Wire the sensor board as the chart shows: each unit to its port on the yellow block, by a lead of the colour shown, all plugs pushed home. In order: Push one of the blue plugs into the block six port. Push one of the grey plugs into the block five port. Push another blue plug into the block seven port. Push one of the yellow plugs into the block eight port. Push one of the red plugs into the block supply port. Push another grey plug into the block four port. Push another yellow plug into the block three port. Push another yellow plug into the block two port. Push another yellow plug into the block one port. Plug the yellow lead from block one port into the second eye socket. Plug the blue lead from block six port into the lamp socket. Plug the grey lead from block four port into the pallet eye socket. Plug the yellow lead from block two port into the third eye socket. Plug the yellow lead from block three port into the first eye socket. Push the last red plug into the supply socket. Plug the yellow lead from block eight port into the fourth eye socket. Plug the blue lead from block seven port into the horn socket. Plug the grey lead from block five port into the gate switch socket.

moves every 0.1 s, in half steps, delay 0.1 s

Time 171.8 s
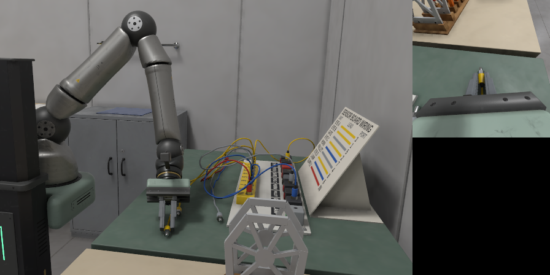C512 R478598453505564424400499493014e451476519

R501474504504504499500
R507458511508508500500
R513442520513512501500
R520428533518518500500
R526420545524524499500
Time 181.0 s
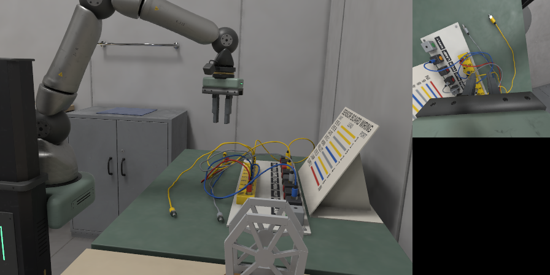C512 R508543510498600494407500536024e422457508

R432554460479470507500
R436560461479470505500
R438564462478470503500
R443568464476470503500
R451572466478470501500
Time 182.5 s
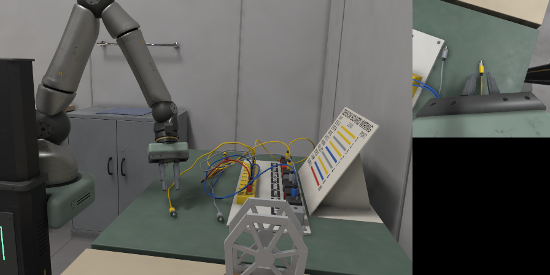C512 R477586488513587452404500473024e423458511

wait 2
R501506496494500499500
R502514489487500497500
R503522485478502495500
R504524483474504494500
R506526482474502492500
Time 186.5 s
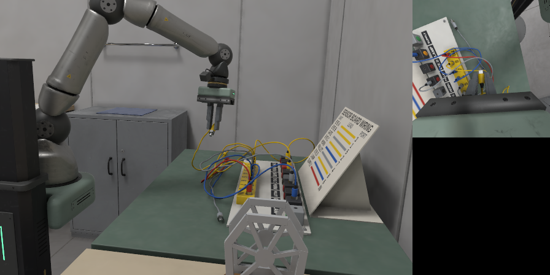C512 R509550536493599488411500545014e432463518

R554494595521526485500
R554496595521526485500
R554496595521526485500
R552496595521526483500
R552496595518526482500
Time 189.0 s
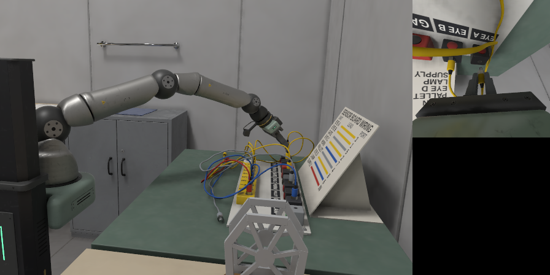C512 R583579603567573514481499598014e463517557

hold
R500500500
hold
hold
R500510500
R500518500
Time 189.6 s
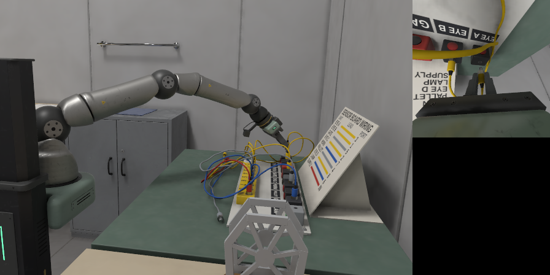C512 R583579603567573514481499598014e463518557

R500520500
R500520498
R498526498
R498530498500500502500
R495536497499500504500
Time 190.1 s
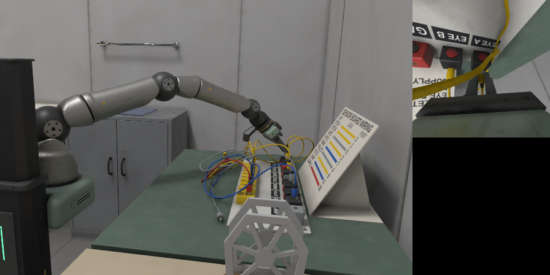C512 R582584603568572514481499598014e464519557

R493540497497500507500
R493536497
R493528497
R498512498499500504500
R502496502500500502500
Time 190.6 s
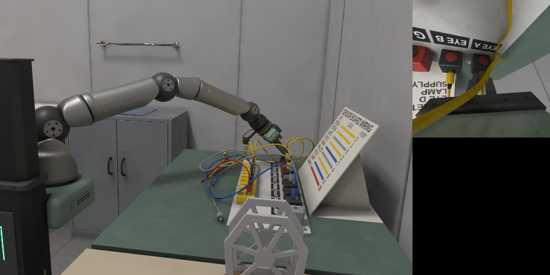C512 R582586603568572514480499598014e464519557

R502492502
hold
R502492502
hold
hold
R500498500
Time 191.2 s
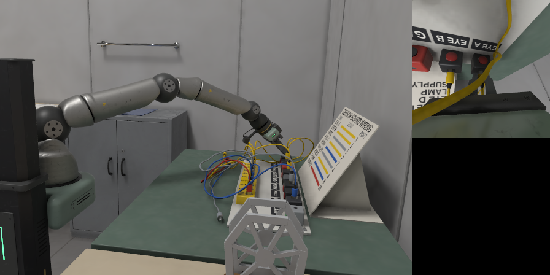C512 R582586603567573514481499598014e464520557

R500502500500500500510
hold
hold
hold
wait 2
R491494498499500504500
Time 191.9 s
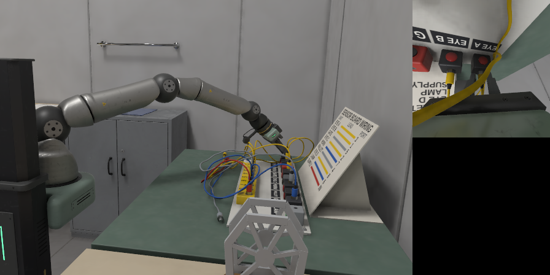C512 R582586603567573514481499598024e464520557

R483484498498500511500
R474466495497504515500
R466452493496510519500
R457438493497516523500
R453430490497522523500
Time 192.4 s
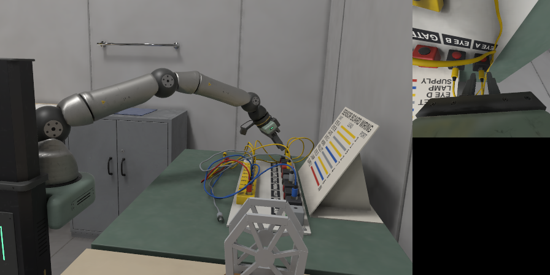C512 R576577602557582509486499599024e462514556

R446424489498528521500
R442422488500534520500
R439422483500536518500
R436422479502536518500
R432420480504536518500
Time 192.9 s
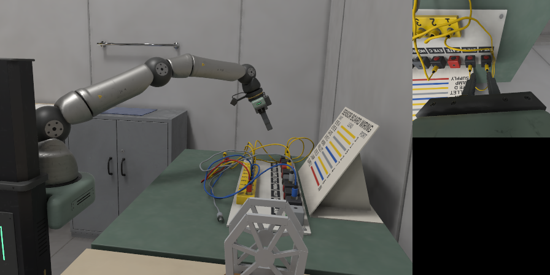C512 R560556598541591495515499599024e456503557

R434424478504536518500
R433434484504534520500
R434444490506534519500
R439462501508534519500
R439476512508534519500
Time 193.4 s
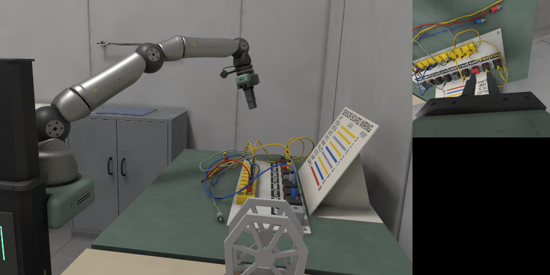C512 R542538594523597490546498589024e451494556

R443490521510534518500
R449498528512532518500
R456504532514532517500
R463510535516532517500
R478522531516532517500
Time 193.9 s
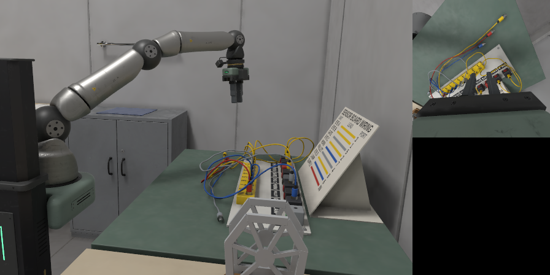C512 R527537602503600499574499567024e450493556

R494536528518532515500
R512554524519532512500
R521562522519532512500
R527570519519532510500
R526572517520532508500e520510481
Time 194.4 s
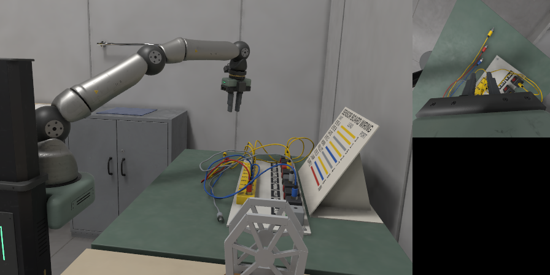C512 R531552608493598516591500541024e456500555

R514568515522530507500e508492480
R505568513522532505500e497478484
R491566514521532503500e484464485
R480564513521532503500
R474564514523532501500
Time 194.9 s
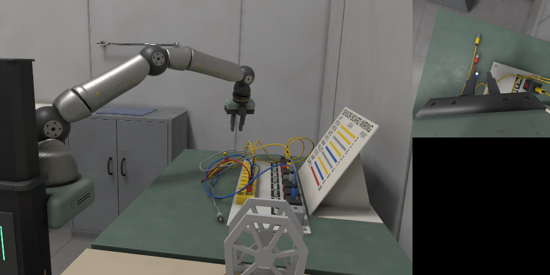C512 R530571613496592538599500512024e455494551

R472562514522530499500
R474556512518528500500
R479548509516524500500
R483534508512516499500
R490522502506510499500
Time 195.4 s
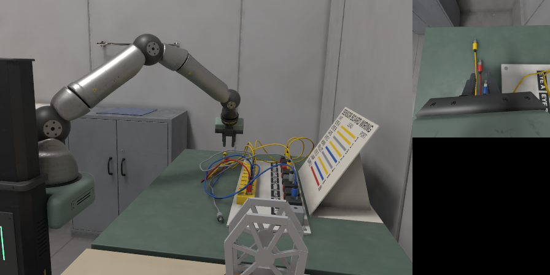C512 R524585616507585553599500487024e452489547

R495510503504506499500
R498502500502502500500
hold
hold
hold
R501506506506500499500
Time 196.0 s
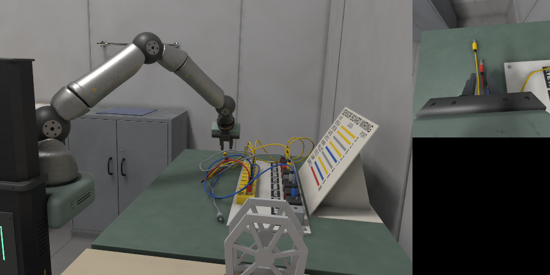C512 R523586616508584554599500485024e452488546

R503512512512500499500
R503520516520500498500
R503524522528500496500
R505526521528502496500
R506526519526502496500
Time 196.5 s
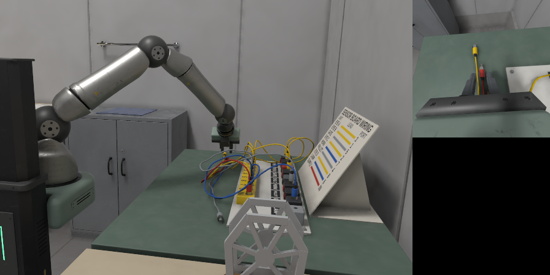C512 R524592621511571569599500484024e461494538

R504526518520500496500
R503524512510500498500
R500520508
R501514504502500500500
R500506502
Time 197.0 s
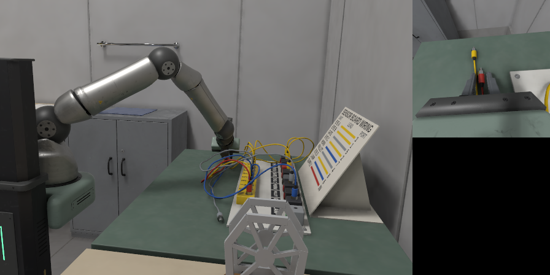C512 R525597624512565575599500484024e467501533

R500502500
hold
R500502500500500500476
hold
R500500500
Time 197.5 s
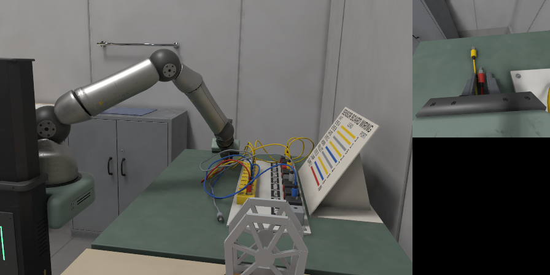C512 R525598624512564576599500484014e467501533

hold
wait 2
R500488498498498500500
R495476495496496501500
R485458489494494501500
R475444479490488502500
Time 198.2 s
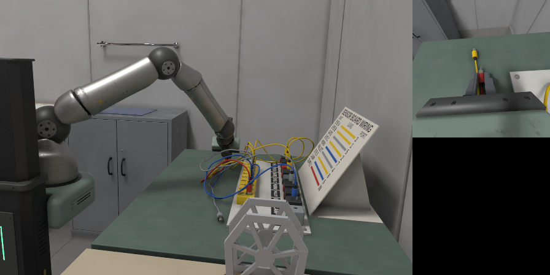C512 R524594623510566575599500486014e464496534

R460432466484482502500
R447428454480480500500
R439428446478478501500
R436430441476474501500
R436438434476474501500
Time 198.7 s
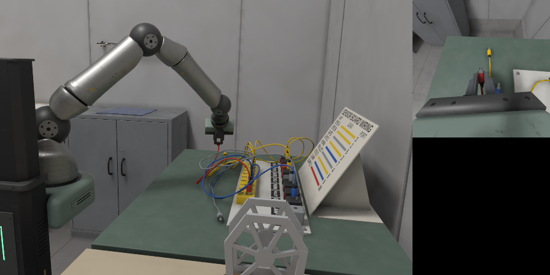C512 R509573610497579562600499506014e447477534

R438446426477474499500
R444458416477474497500
R447470409477476497500
R450478403476476495500
R450482396476474495500
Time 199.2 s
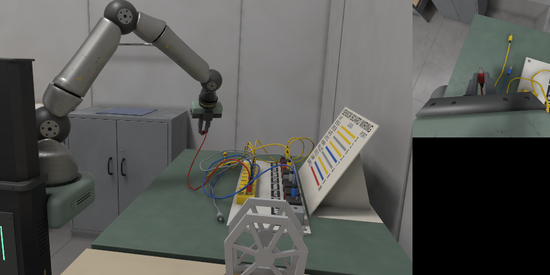C512 R494563586488590542596499529014e431464528

R452484396478474493500
R454486395478474493500
R460486394478474493500
R470486394479474490500
R486486390479474488500
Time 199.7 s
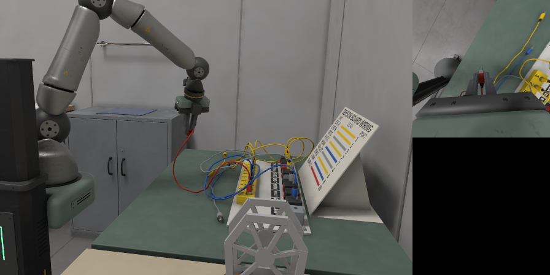C512 R483558557488597520586499551014e416456519

R498484390479474488500
R510486389481476488500
R518486387480476486500
R520486387482474485500
R522486387482474484500
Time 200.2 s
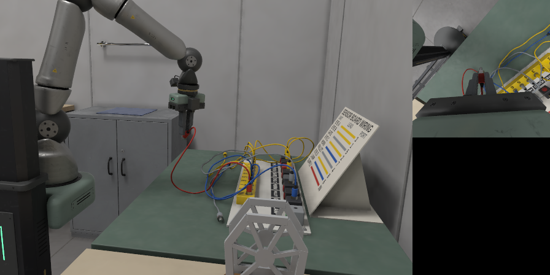C512 R485555530497600503573500568014e407453513

R524486388482476484500
R527484392484476483500
R539484397485476481500
R551482405487476480500
R565482416487476480500
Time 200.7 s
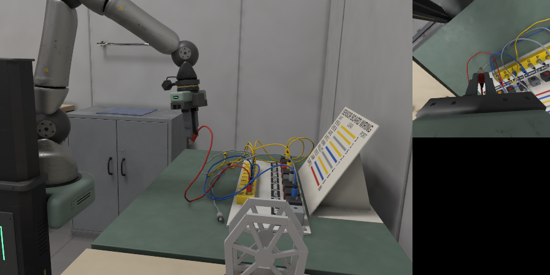C512 R493550500515598490555500583014e404452509

R577482421487476480500
R583480424489476480500e537508483
R586482428491476477500
R588492435491476477500
R593504449493474477500
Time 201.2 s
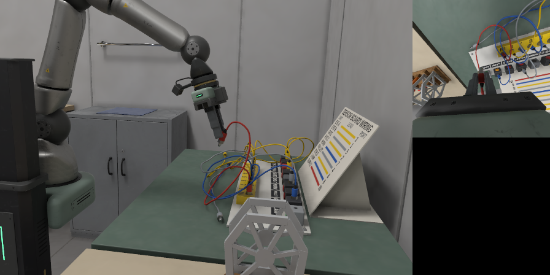C512 R515545479536592487535500594014e415455505

R598518462495474477500
R601530473495476477500
R603542485497476476500
R600550490497478478500
R587558493498482480500
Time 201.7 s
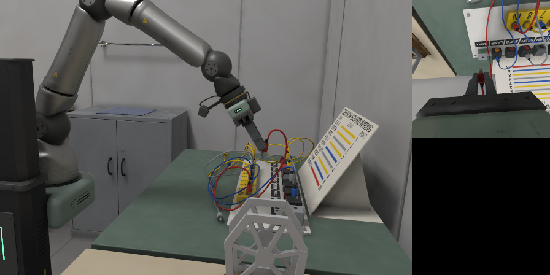C512 R542553470556582493512500599014e434464495

R573568498500486484500
R555576498502490489500
R537578500
R523568503
R515554503
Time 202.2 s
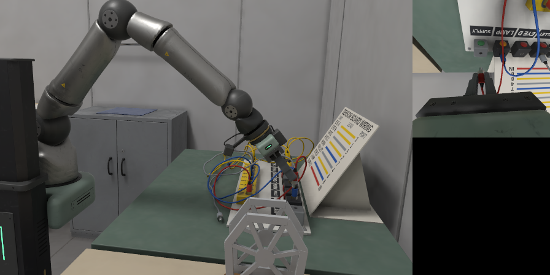C512 R558574469564577498502500600014e448477483

R506534501
R502518502
hold
hold
hold
